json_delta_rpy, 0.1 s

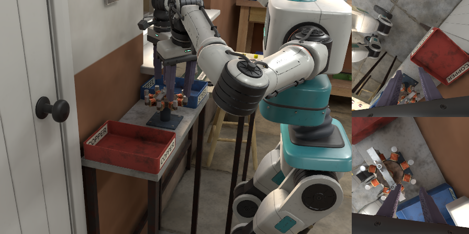R 468 -57 134, -1 0 -100, 70 -71 -1, 46. L 369 200 192, 9 -23 -97, 79 61 -8, 42. Base. Camera 211 1196 619, 14 -88 -44, -98 -18 4

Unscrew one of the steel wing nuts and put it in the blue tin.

{"right": {"position": {"x": 3.4, "y": 6.7, "z": -0.1}}}
